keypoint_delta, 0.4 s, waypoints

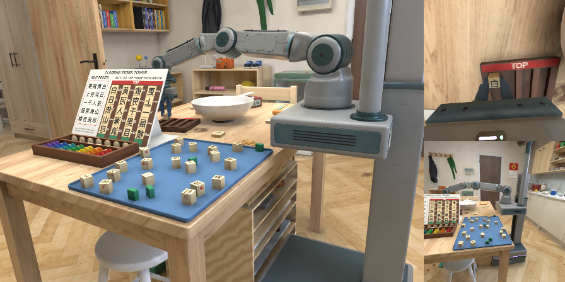R -224 285 1447, -1 100 1, 94 1 -33, 23. Base. Camera 334, -1 28 96, 100 5 0

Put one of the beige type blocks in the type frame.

R501510502508500497489500504 B500500500
